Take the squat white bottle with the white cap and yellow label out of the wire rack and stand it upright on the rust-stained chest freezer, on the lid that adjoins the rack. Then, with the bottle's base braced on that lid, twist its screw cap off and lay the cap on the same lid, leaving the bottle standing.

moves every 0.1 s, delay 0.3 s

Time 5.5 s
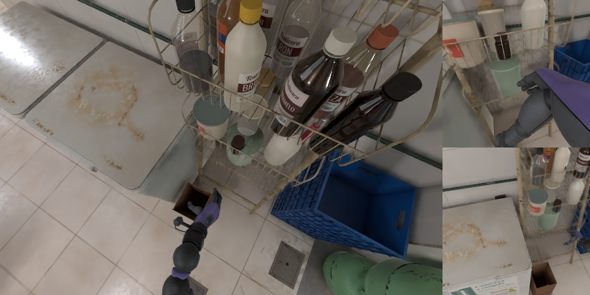C569 R484686270467572561589503545093t515490622i521603619m504605623r487605619l472601598e502633151

hold
R500497500
R500491500e500491500
R500482500e500482500
R500475500e500476500
R500473500e501477500
R500475500e501478500
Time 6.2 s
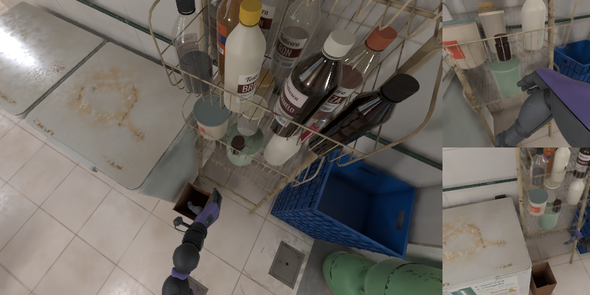C569 R484685270467572561589503545093t515490622i521603619m504605623r487605619l472601598e502633151

R500478500e500479500
R500479500e500479500
R500483500e499479500
R500491500e498484500
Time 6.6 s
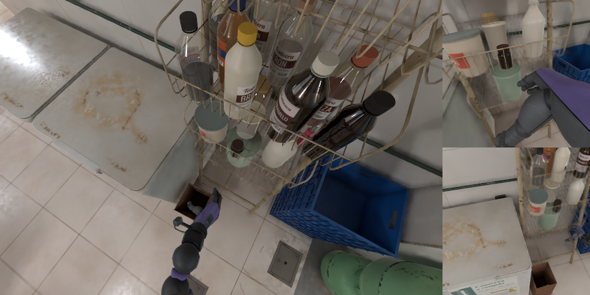C569 R480680271468572561590503544093t515490622i521603619m504605623r487605619l472601598e498629152

hold
hold
hold
hold
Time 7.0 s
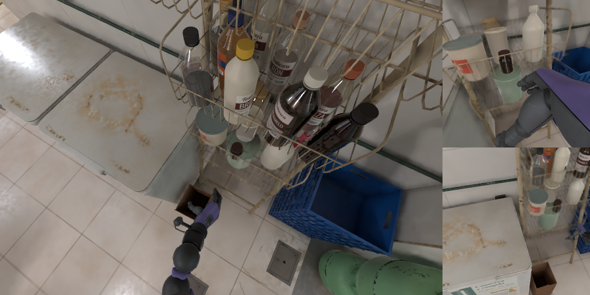C569 R482689273468572561590503544093t515490622i521603619m504605623r487605619l472601598e500636154

hold
B500506500
B500517500
B500532500
B500545500
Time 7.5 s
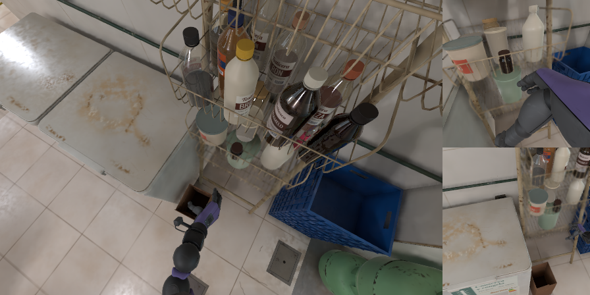C569 R482690273468572561590503544093t515490622i521603619m504605623r487605619l472601598e500636154

B500556500
B500563500
B500566500
B500564500
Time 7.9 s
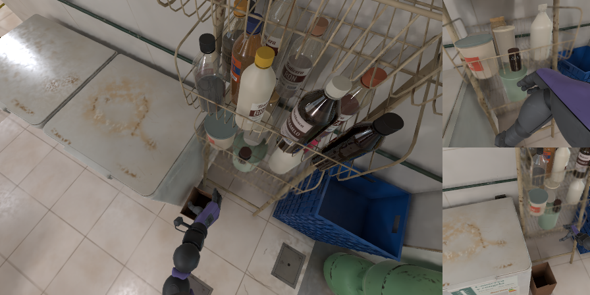C568 R475687275467572561589503545093t515490622i521603619m504605623r487605619l472601598e493633156

B500559500
B500550500
B500539500
B500525500
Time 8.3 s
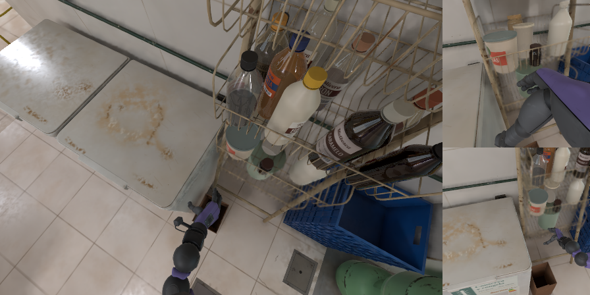C569 R478689275467572561589503545093t515490622i521603619m504605623r487605619l472601598e499636155

B500511500
hold
hold
hold
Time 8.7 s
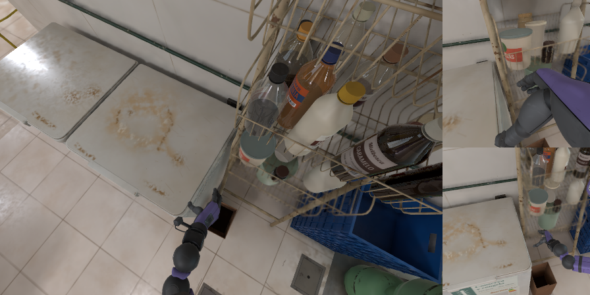C569 R481687269468572561590503544093t515490622i521603619m504605623r487605619l472601598e498633150

hold
hold
R506499502501503500500
R514497505502507499500
R524496509503511499500
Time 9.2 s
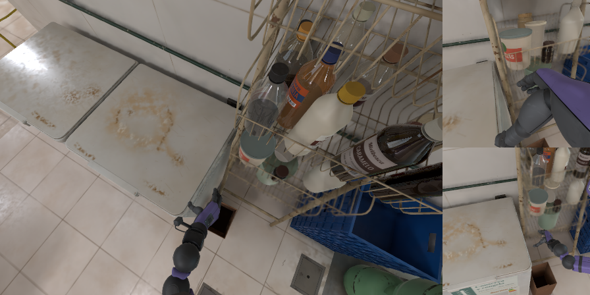C569 R481687269468572561590503544093t515490622i521603619m504605623r487605619l472601598e498633150

R532495511504515498500
R537494510505517498500
R539492509505517498500
R540493506505518498500
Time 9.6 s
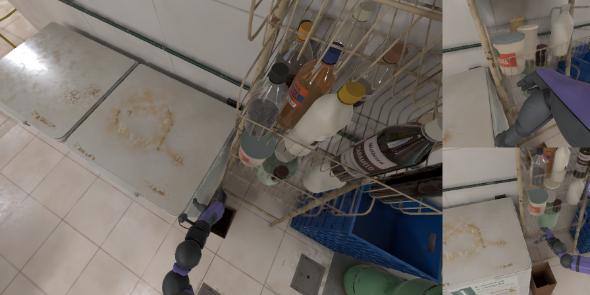C569 R490685272478570568595500531093t515490622i521603619m504605623r487605619l472601598e492636152

R540492506506518498500
R540492504507517497500
R541492501506517497500
R541491499507517497500
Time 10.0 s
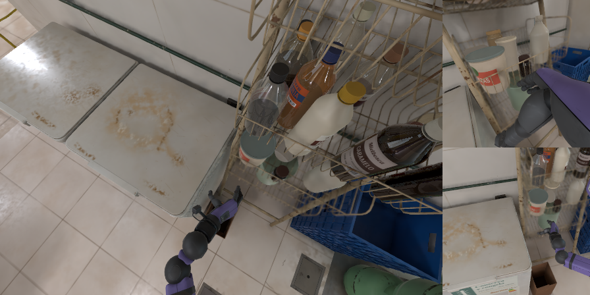C569 R505682275495566575599497510093t515490622i521603619m504605623r487605619l472602598e485638155

R541491497508517498500
R542491493508517498500
R542491492508517497500
R542490491508516497500
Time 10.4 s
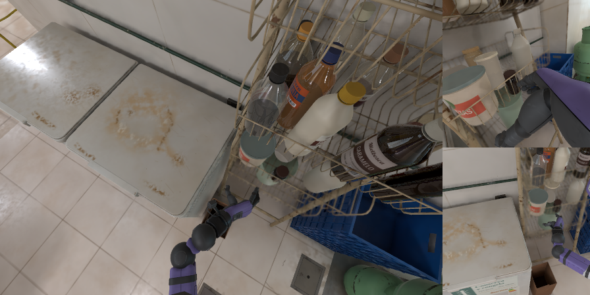C569 R523678276515558580599493486093t515490622i521603619m504605623r487605619l472602598e478641161

R543490489508516497500
R544490488508516497500
R544490489509516497500
R544490489509516497500
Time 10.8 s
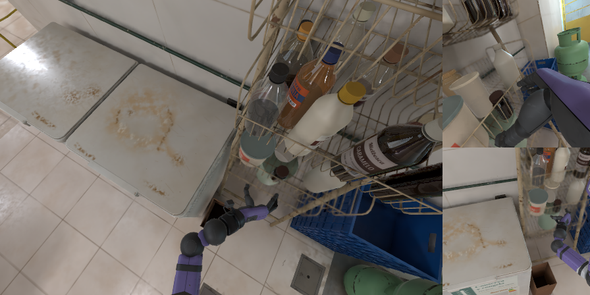C569 R541674272536548580593493463093t515490622i521603619m504605623r487605619l472602598e472643167

R544489488509517497500
R544489488508517497500
R543490488508515497500
R535492489507512498500
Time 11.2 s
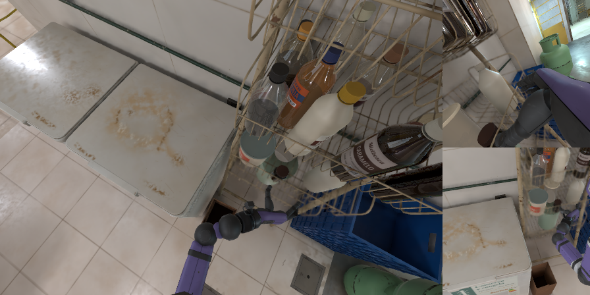C569 R560669267555537575582495443093t515490622i521603619m504605623r487605619l472602598e470645176

R524494492505509499500
R512496496
hold
hold
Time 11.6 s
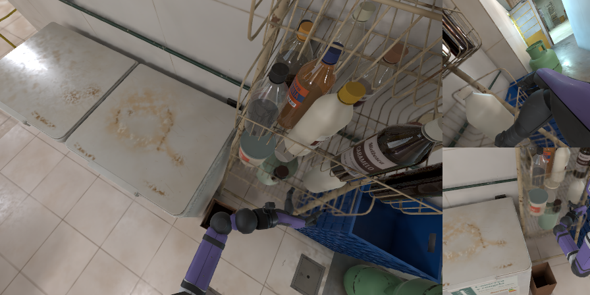C569 R576665262570527566569500428093t515490622i521603619m504605623r487605619l472602598e472647188

hold
hold
Rt500496499i500505498m500502499
Rt499487496i500513493m500510495r500506497l500502499
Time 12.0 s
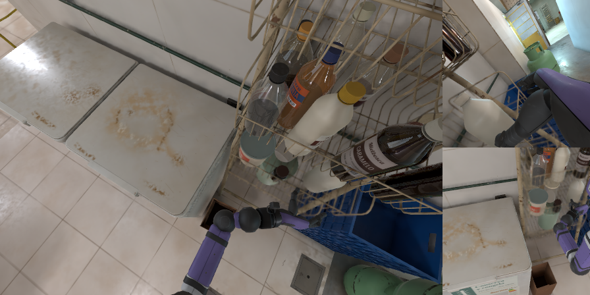C569 R578664261572526565567500426093t515490622i521603619m504605623r487605619l472602598e474647190

Rt499479491i500520488m500518489r500512494l499509494
Rt500479486i500521483m500523483r500522485l498516487
Rt501485486m500514487r500520484l498516485
Rt499493492i500508491m500508492r500512490l498513485
Rt500497496i500502496m500504496r500505495
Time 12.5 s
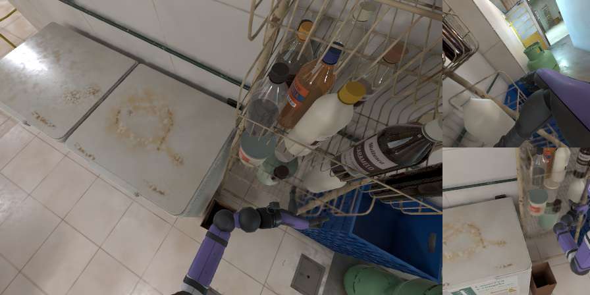C569 R578664261572526565567500426093t514471614i521624608m504623612r487618613l471610592e474647190

Rr500503496l499504494
R501500500t501503501i500492506m500495504r500492506l501496505
R504501503t501509507i500488510m500488510r500486511l503490511
R509502508t500512509i500489510m500488510l503491511
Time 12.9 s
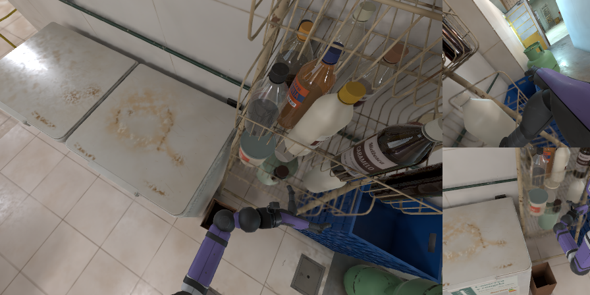C569 R578664261572526565567500426093t514463605i521630599m504632603r487631601l468623578e473647190

R516503516499501501500t500512509i500491508m500490508r500495504l502493507
R522504521498501501500t500507505i500496504m500495504r500497502l501498502
R525504524498500502500t500503502i500497502m500497502l500498502
R525505522498500502500
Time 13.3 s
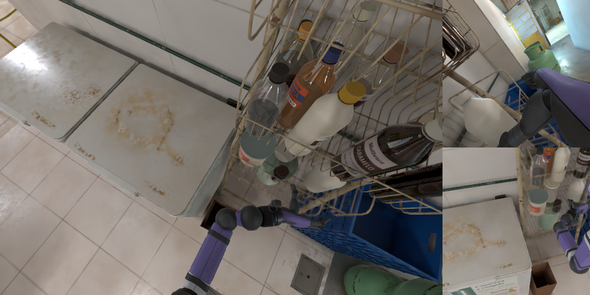C569 R582665264572527564567500426093t515474614i521618610m504619614r487618612l471614589e476647194

R519503518498500502500t500501499
R513502512t500499500i500498501
R505502504499500501500t500505502i500496502m500497501
R502501502t500501500i500499500m500499500
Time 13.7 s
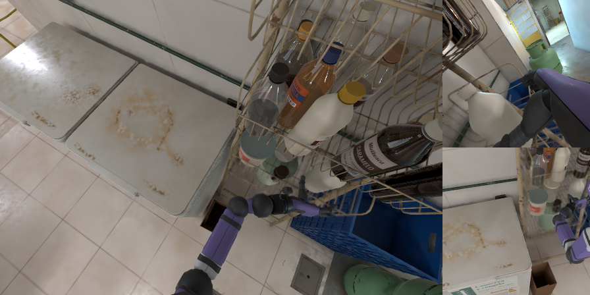C569 R591667272571529564567500425093t515478616i521615612m504616616r487616613l471612591e481646203

Ri500501499m500501500
hold
Rm500501500
R502501502500500501500
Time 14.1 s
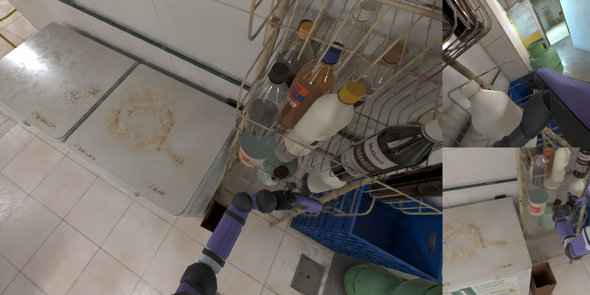C569 R593667275571531563567500425093t515480617i521613613m504615617r487616613l471612591e484645207

R506502505499500501500i500501499
R511503510498500502500i500500501
R515504514498500502500t500502501i500498502m500498502r500498502l500498502
R517505516498500503500t500506503i500498501m500498501
R517507516498500503500t500502501i500497502m500497502r500498502l500498502
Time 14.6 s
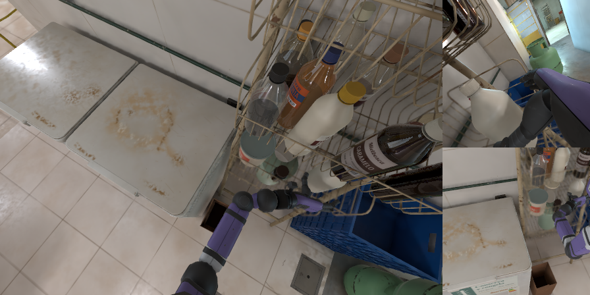C569 R594668275571532563567500425093t515479616i521614612m504616616r487616613l471612591e485645209

R517508515497500503500t500503501i500497502m500498501r500498501
R516509515496500503500t500510503i500493503m500496501
R516508514496500504500t499500500i500499500m500499500
R515509514497500504500t500497499i500502499
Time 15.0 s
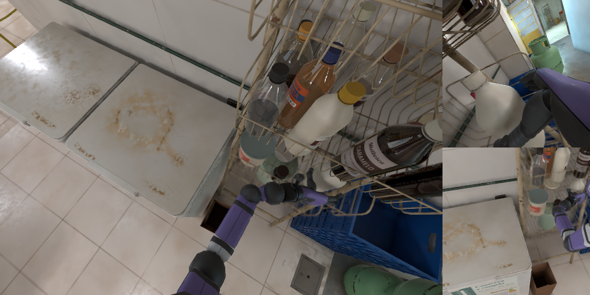C569 R600670281569536562567500426093t515483618i521612614m504614618r487615615l471610593e491642216

R513507511498500503500m500501500
R508505507498500502500
R504503503
hold
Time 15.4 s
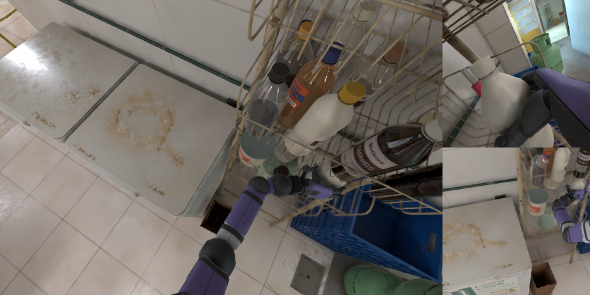C569 R608674288567543560567500426093t515484619i521610615m504612619r488613615l471609593e499637226

hold
Rt500505503m500496503r500496503l500497502
Rt500506503m500495503r500495503l500496503
Rt500501500m500495503r500493504l500496503
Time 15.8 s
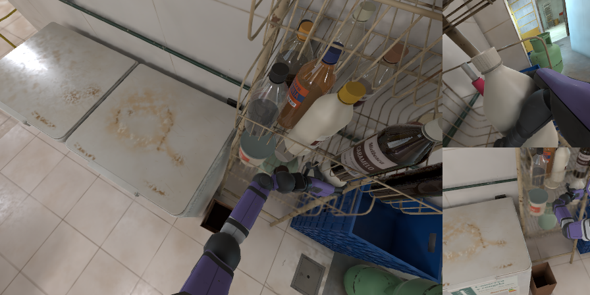C569 R609675289567544559567499425093t515483618i521612614m504612619r488613615l471609593e500636227

Rt500498499m500494502r500492502l500495503
Rm500495501r500496501l500494504
Rm500495501r500499500
Rt500508502i500496502m500499500r500498501l500499501
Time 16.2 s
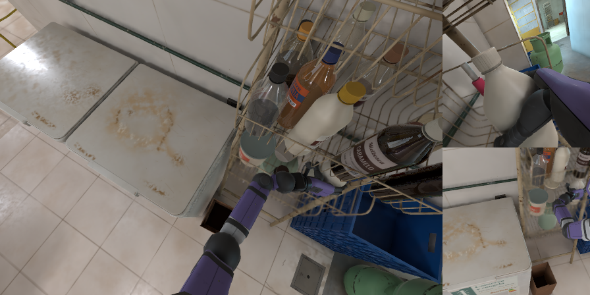C569 R609675289567544559567499425093t515485619i521612614m504606622r488607619l471604597e500636227

Rt501524504i500489504m500495501r500496501
Rt502537503i500482505m500490501r500493502
Rt502534501i500481504m500487501r500492502
Rt502536501i500479506m500479501r500491502l500499501
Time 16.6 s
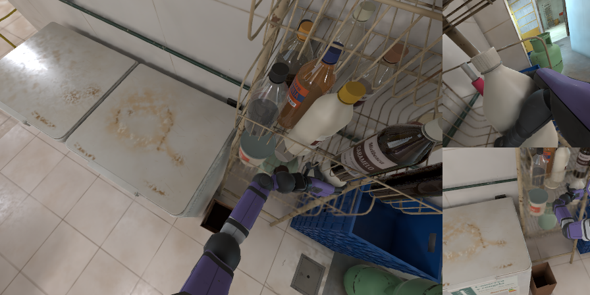C569 R609675289567544559567499425093t515488620i521611615m504605622r488606619l471600599e500636227

Rt501540500i500477507l501495503
Ri499479506
R500500502500500501500t501542499m500484500r500495501
hold
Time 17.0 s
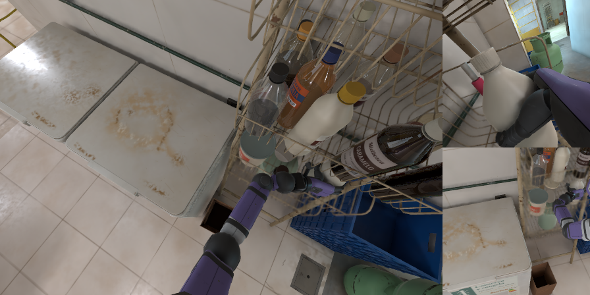C569 R609675289567544559567499425093t515493622i521605617m504601623r488602620l471600599e500636227

hold
hold
hold
Ri500480505m500486500
hold
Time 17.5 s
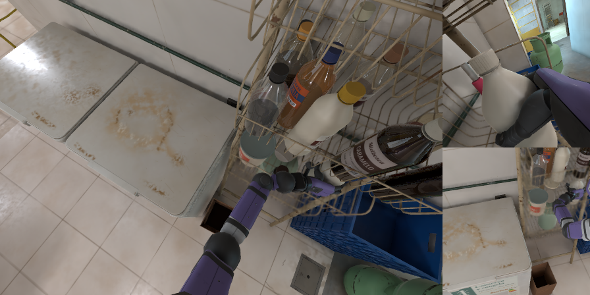C569 R609675289567544559567499425093t515492622i521605618m504599623r488600620l472595602e500636227

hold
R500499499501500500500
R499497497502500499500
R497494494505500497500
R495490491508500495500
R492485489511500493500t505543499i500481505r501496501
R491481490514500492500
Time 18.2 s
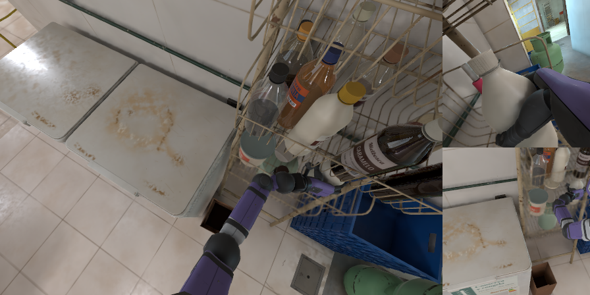C569 R609675289567543560567500426093t514492622i521606618m504599623r487599620l472595602e500636227

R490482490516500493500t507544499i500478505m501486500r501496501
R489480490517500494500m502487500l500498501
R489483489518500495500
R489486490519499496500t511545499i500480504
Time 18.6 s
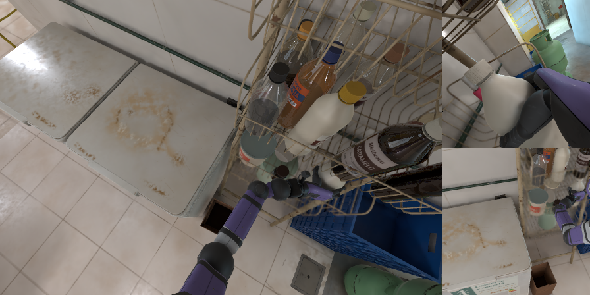C569 R606671285570529565567505426093t507492622i521605619m502600623r487601620l472596602e495640220

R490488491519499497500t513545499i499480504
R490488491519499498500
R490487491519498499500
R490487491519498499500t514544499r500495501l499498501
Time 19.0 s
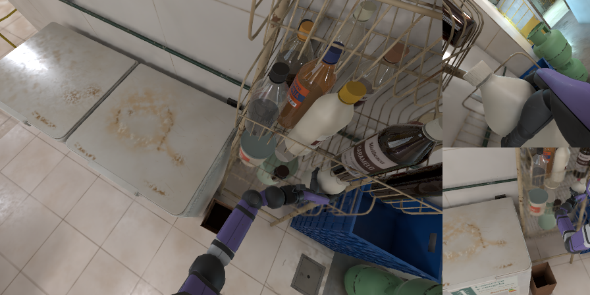C569 R601665281571507570568518429093t505492621i521604619m503599623r487601620l472596602e489643212

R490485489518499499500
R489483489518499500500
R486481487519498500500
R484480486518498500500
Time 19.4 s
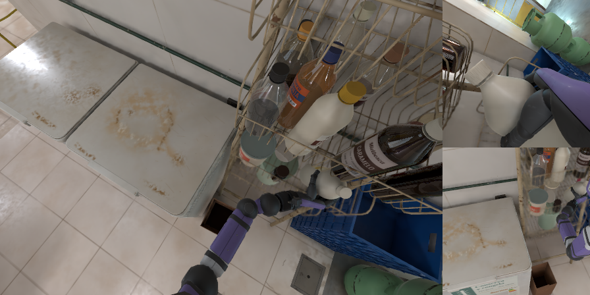C569 R596660276570487571570534437093t506492621i521603619m503600623r487602620l472596601e484645205

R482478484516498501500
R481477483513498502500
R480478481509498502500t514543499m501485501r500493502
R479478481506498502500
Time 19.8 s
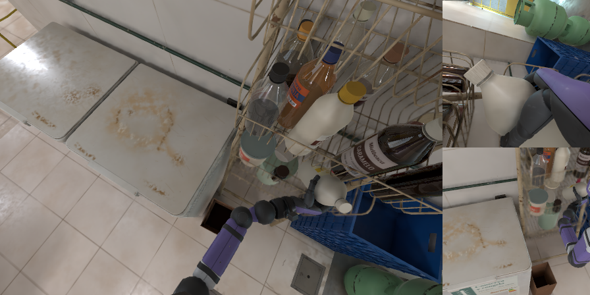C569 R590653271568470567571548449093t507493622i521604619m503600623r487602619l472596601e479646198

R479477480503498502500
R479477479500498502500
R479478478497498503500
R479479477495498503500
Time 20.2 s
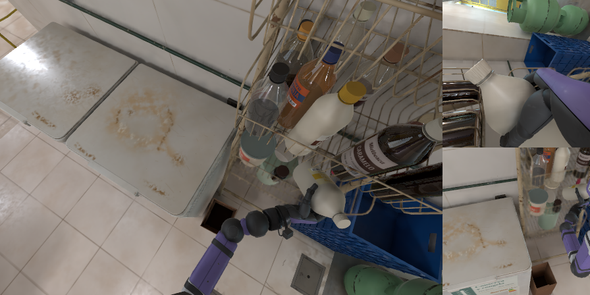C569 R581645262567465565571557457093t508493622i521604619m502601623r486602620l472596601e469646184

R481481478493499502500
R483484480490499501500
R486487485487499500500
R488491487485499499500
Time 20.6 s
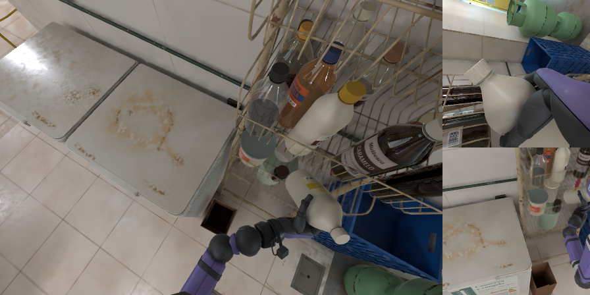C569 R573639254567472569569557456093t508493622i521604619m502601623r486602620l472596601e463644175

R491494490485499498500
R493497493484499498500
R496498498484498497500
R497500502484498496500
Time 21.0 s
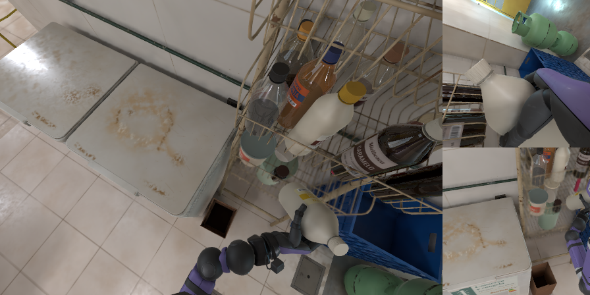C569 R566636246566487574569548446093t508493622i520604619m502600623r486602620l472596602e459642167

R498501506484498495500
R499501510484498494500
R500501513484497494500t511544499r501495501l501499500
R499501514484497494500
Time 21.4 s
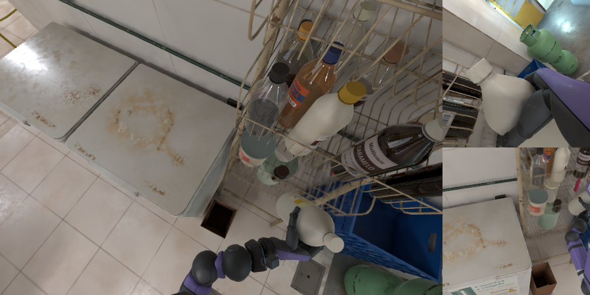C569 R563636245564503576572531438093t509493622i520604619m502600623r486602620l472595602e460641165

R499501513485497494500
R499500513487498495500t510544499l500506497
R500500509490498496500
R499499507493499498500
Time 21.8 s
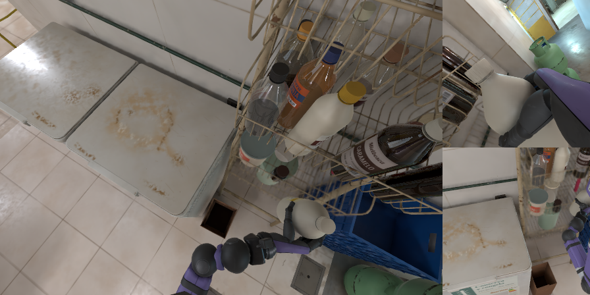C569 R563638249562516576576510436093t509492622i520604619m502600623r486601620l472595602e463643168

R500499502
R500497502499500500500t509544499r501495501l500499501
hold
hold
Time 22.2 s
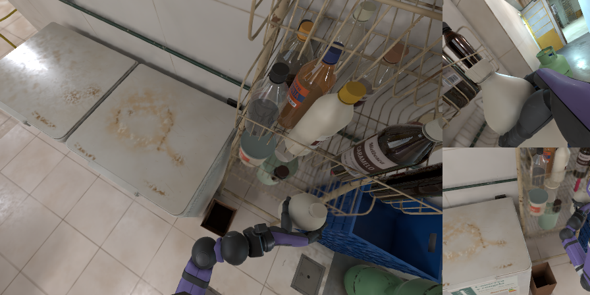C569 R562640253562524575578496437093t509492622i520604619m502600623r486601620l472601599e466644170

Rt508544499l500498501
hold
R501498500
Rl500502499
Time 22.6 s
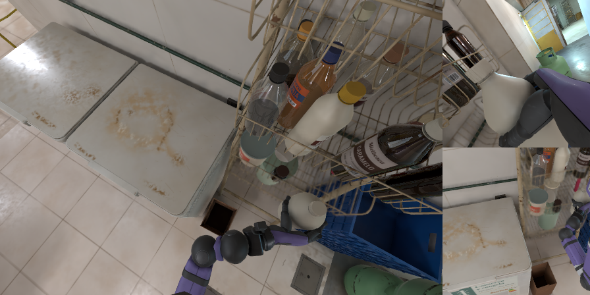C569 R562640254562525575578495437093t509492622i520604619m502600623r487601620l472600599e466644171

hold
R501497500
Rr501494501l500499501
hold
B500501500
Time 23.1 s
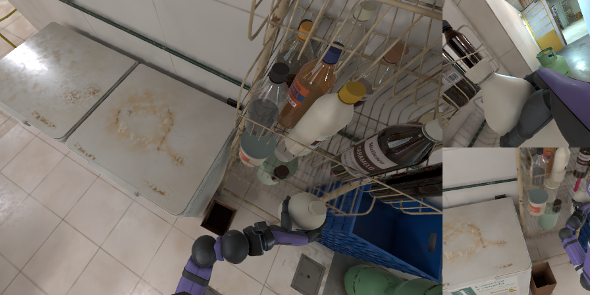C569 R562640254562525575578495437093t508492622i520604619m502600623r486601620l472600599e466644171

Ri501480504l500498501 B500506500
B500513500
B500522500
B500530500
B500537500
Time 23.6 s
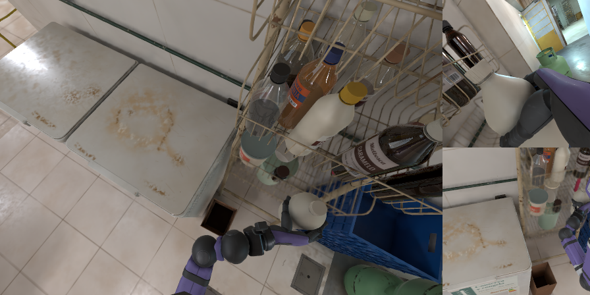C569 R562640254562525575578495437093t507492622i520603619m502600623r487601619l472598600e466644171

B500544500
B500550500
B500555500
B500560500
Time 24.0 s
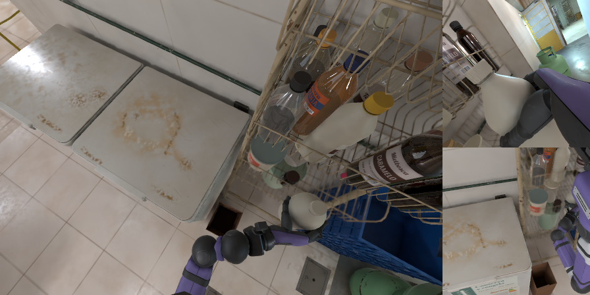C569 R558637258561525575578495438093t507492622i520603619m502600623r487601619l472597601e461641175

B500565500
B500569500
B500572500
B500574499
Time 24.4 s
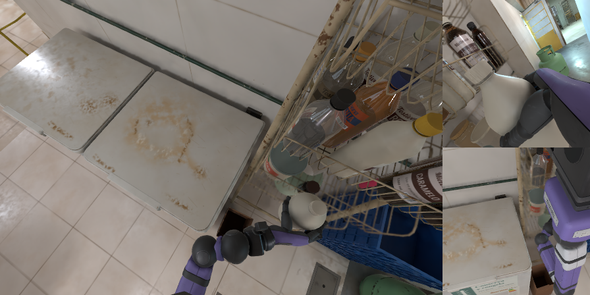C569 R563644254561525575578495438093t507492622i520603619m502600623r487601619l472597601e470648169

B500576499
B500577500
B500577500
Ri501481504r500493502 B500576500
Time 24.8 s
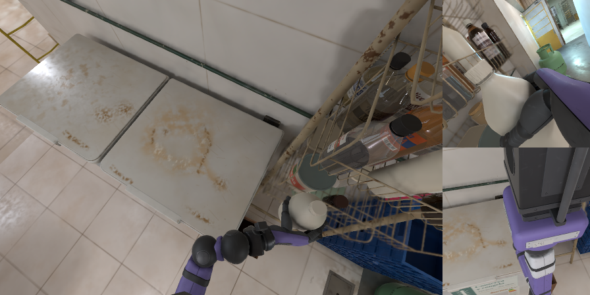C568 R563643262560525576579495439093t507492622i520603619m502600623r487601619l472597601e472647174

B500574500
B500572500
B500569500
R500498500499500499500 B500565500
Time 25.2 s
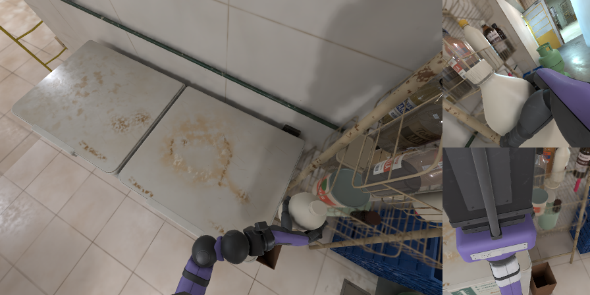C569 R558644252561525575579495438093t507492622i520603619m502600623r486601620l472597601e466648166

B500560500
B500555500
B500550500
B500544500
